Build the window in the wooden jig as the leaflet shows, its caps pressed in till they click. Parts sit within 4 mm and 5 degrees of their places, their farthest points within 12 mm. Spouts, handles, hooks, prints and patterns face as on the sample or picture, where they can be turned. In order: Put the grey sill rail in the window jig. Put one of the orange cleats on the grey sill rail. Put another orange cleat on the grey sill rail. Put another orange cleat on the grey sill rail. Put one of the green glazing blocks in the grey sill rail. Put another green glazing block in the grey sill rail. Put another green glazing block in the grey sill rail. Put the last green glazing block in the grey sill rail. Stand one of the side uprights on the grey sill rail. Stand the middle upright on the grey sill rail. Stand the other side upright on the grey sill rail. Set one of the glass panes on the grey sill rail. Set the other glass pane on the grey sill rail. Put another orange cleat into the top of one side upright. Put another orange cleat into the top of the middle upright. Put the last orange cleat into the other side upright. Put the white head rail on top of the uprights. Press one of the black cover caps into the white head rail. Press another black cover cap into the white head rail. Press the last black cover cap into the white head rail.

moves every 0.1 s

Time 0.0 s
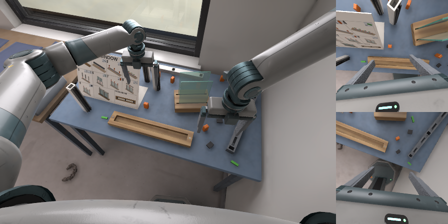C556 R547638323500600500600500490128e611515324 L470654399500600500600500491128e406581342 E505557

R500499499 L500499499
R498497501e502504500 L499494498
R494494505e505508500 L497487496
R486488512e505513502 L494472492
R478480520e500512504 L491456487
R473476524 L489444484
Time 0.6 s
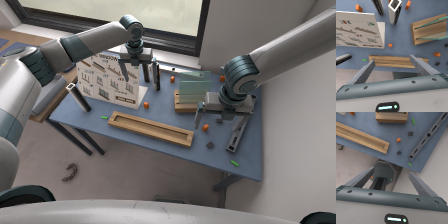C556 R544635326500600500600500491128e612518324 L468648398500600500600500491128e403578342 E505557

R472475524 L487442483
R476478520 L488449485
R482483515 L490460488
R489489510 L495473491
R494494506 L498483494
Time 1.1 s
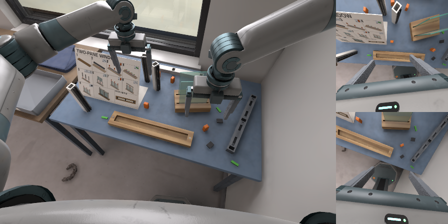C556 R535628334500600500600500491128e607515326 L465629393500600500600500491128e397570341 E505557

R498496503 L500490496
R499498501 L500494497
hold
hold
hold
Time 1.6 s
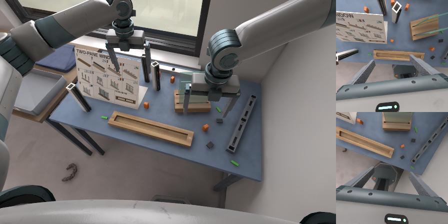C556 R534627335500600500600500491128e606515326 L464627392500600500600500491128e396569341 E505557

hold
hold
hold
R501499498
R501499497 L501498497
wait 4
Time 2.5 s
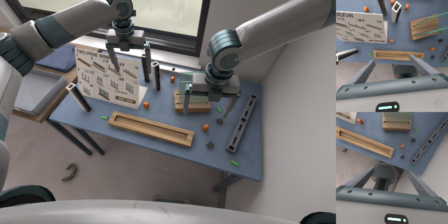C556 R534627335500600500600500491128e606515326 L464627392500600500600500491128e396569341 E505557

B501504499
B504513498
B508526495
R496499500 B511539493
B514550491
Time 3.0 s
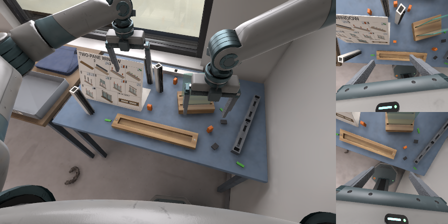C556 R533627335499600500600501491128e606515326 L463626392499600500600501491128e395569341 E505557

B517558491
B518562490
B518562489
B517559489
B516554490
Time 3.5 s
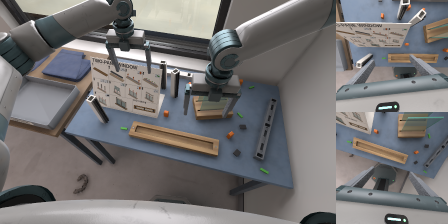C556 R535627335500600500600500491128e610515325 L465627391500600500600500491128e399569340 E505557

B513546492
B510535494
B507523497
hold
hold
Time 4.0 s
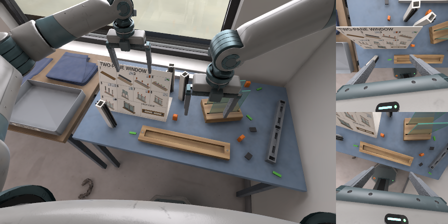C556 R536627334500600500600500491128e609515325 L465627391501600500600499491128e398568341 E505557

hold
hold
hold
hold
hold
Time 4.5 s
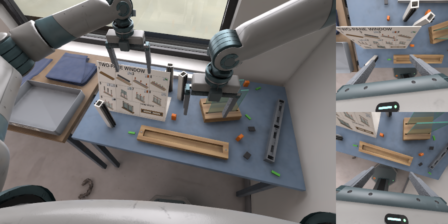C556 R534627335500600500600500491128e607515326 L464627392500600500600500491128e396569341 E505557

hold
hold
hold
hold
hold
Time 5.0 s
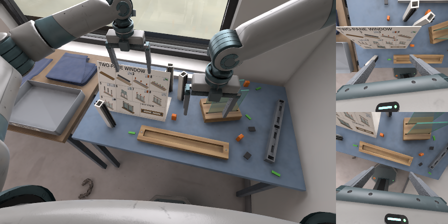C556 R534627335500600500600500491128e606515326 L464627392500600500600500491128e395569341 E505557

hold
hold
R500501499 L500501499
R501508498e500510501 L501507498e503509501
R501517498e500519501 L501516498e503518501
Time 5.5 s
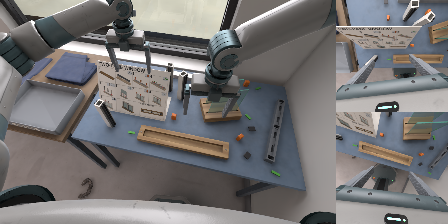C556 R534627335500600500600500491128e606515326 L464627392500600500600500491128e396568341 E505557

R501527498e500528502 L501526498e503526501
R500530499e499531502 L500530499e503529501
R500529499e500531501 L500529499e502529501
R500529499e500531501 L500529499e502530501
R500526499e500530500 L500526499e502528501
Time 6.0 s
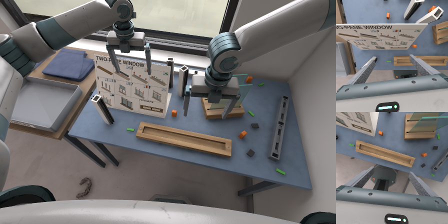C556 R535628335500600500600500491128e606515326 L464629391500600500600500491128e396568341 E505557

R500520499e501525498 L500520499e502525502
R500512499
hold
hold
hold
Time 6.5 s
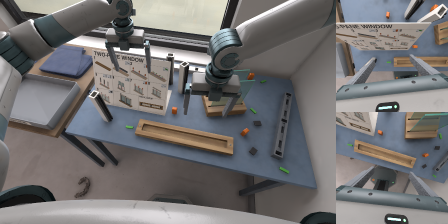C556 R534626335500600500600500491128e606515326 L464626392500600500600500491128e396568341 E505557

R507503500500500500460 L497495495
R516506502500498500460 L492489491
R533513507500494500460 L483478484
R548519510500488500478e547529482 L476468478
R561524513500478500500e557536475 L473464475
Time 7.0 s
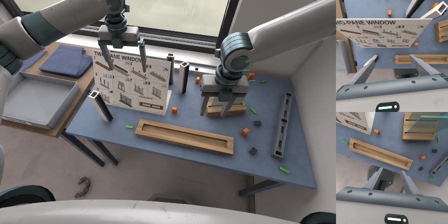C556 R545631337500600500600500498066e614518323 L459620387500600500600500491128e391566339 E505557

R567526514500469500500e564545468 L474464476
R567526514501462500500e555539467 L480472480
R563526514501458500500e549538467 L485480486e486485494
R559524514501456500500e541533468 L490487491e490484496
R558523513500456499500 L494492495e494485498
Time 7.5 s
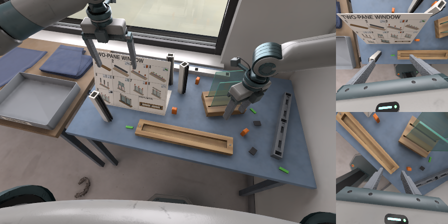C556 R569641343499600500587501548066e636534310 L451611381500600500600500491128e382560335 E505557

R557523513501456499500 L496496496
R557523512501456499500e528525471 L498497497
R557523512501455500500e524525473
R557522512500455500500
R557522513501455500500
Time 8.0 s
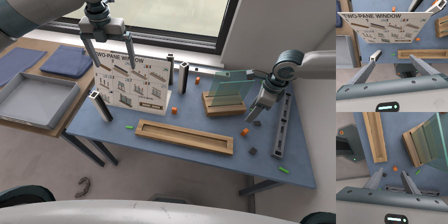C556 R592650348499600499545501589066e647543298 L451610381500600500600500491128e380557335 E505557

R556522513501456499500
R557523513501456499500
R556522513501456499500
R557522513501455500500e508520487 Le502502501
R557522513501455500500
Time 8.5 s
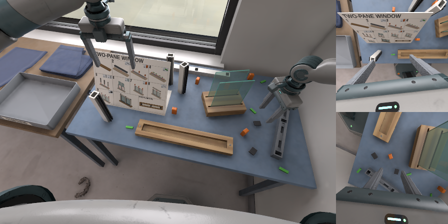C556 R614660354499600500486500599066e652548291 L451610381500600500600500491128e380558335 E505557

R557522513501455500500
R556523513501455499500
R556524513501455499500
R557525513501456499500
R561529514500459500500
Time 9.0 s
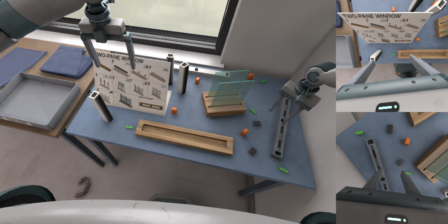C556 R637670359499600500432500574066e653556289 L451611381500600500600500491128e380558335 E505557

R564532515501463500500e489526513
R560535513501472499500
R550535511501481499500
R533531507501489499500
R517525504
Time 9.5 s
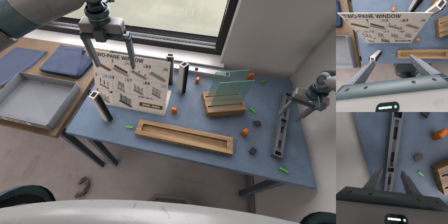C556 R657683364499600499413500549066e648566293 L451610381500600500600500491128e380558334 E505557

R506517501
R501510500
R500505499
R499502499
hold
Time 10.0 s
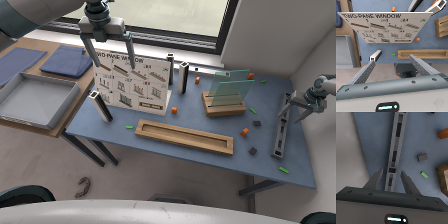C556 R658687364500600500412500548066e646571295 L451610381500600500600500491128e380558335 E505557

hold
R499499499
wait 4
R498498499 L498499499
R497497499
hold
hold
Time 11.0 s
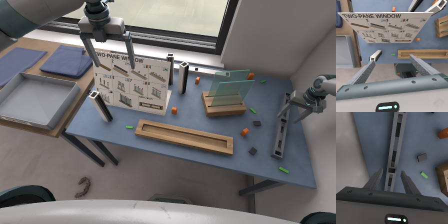C556 R658687364500600500412500548066e646571295 L450610381500600500600500491128e380558335 E505557

hold
hold
R499504500
R499509500
R499516500
R499520500
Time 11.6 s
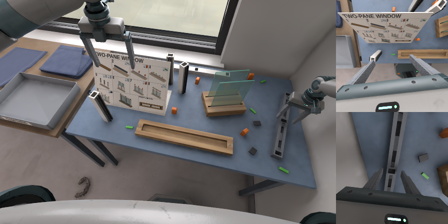C556 R658691364500600500412500548066e645573296 L450610381500600500600500491128e380558335 E505557

R499519500
R500516499
R499509500
R499504499
hold
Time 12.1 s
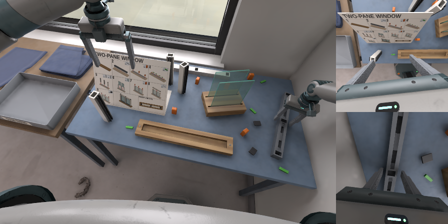C556 R658696365500600500412500548066e642578297 L450610381500600500600500491128e380558334 E505557

R499499499500500499460
R499498499500500500460
R499498499500500500460
R499498499500501500490
R499498499500501500490
R499498499500500500490
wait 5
R499491499
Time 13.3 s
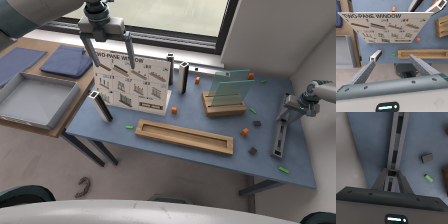C556 R658696365500600500412500548039e642578297 L450610381500600500600500491128e380558334 E505557

R497483498e504488501
R491473497500501500500e509478498
R481467496500502500500
R466465493500504500500
R453468491500507500500
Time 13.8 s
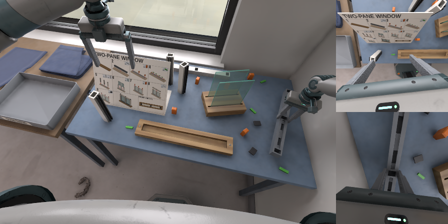C556 R651687364500600500414500550039e646569295 L450610381500600500600500491128e380558334 E505557

R438473489500513500500e506476500
R428479488500518500500e500478506
R420484487500522501500e495484512
R417488486500524501500e490489517
R415491485499526501500e486495520
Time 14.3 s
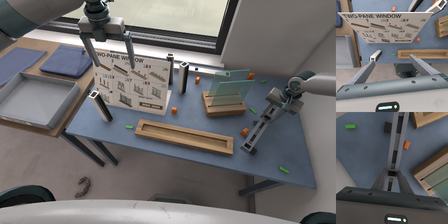C556 R623680360500600500430500571039e648560295 L450610381500600500600500491128e380558334 E505557

R415493485499527501500e482498524
R416494485500527501500e478501528
R416495485500527501500
R416495485500527501500
R416495485500527501500 L499499499
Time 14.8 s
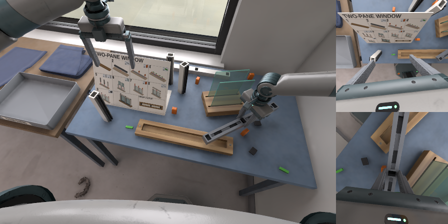C556 R590678355500600500461500592039e640560305 L450610381500600500600500491128e380558334 E505557

R416495485500527501500e464510534
R416495485500527501500
R416495485500527501500
R416496484499527500500
R416497485500526501500
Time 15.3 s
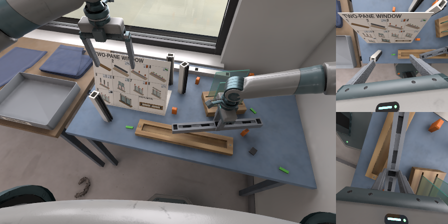C556 R557678350500600500497500600039e626565318 L450610381500600500600500491128e380558334 E505557

R416498485500524501500e444520532
R418501486500520501500e443521529
R422503486500515501500e439521527
R434508488500510501500e447522520
R449512490500506501500e455520514
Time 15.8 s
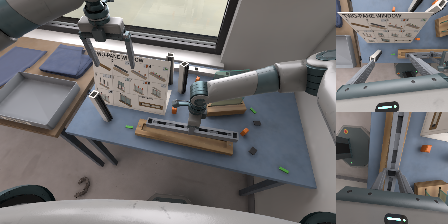C556 R527679345500600500521500598039e604573330 L451610381500600500600500491128e381558334 E505557

R468515493
R484516496
R495513498
R500509499
R500504499
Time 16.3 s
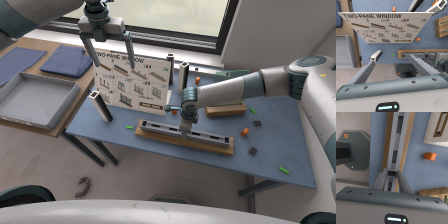C556 R521685344499600500523501597039e596579331 L450610381500600500600500491128e381558334 E505557

hold
R500500499
hold
hold
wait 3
R502498498
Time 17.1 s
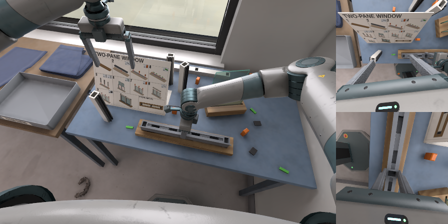C556 R521686344499600500523500597039e596580331 L450610381500600500600500491128e381558334 E505557

hold
hold
hold
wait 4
R500501500497501501500
R498504501493501502500
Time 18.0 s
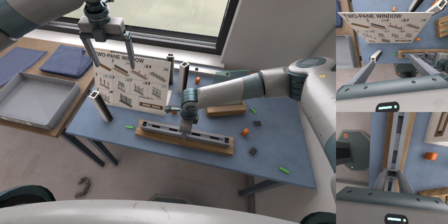C556 R522686344499600499523501597039e596580331 L450610381500600500600500491128e381558334 E505557

R498505501491501503500
R499505501491500503500
R502503500
R503501499
R504500498
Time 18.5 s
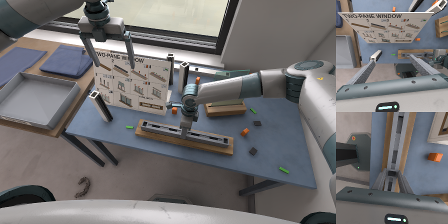C556 R521689345496599489523512597039e596582330 L451610381500600500600500491128e381558334 E505557

R503500498
R502501499499500499500
R502502500
R502502501
R502501503500500499500
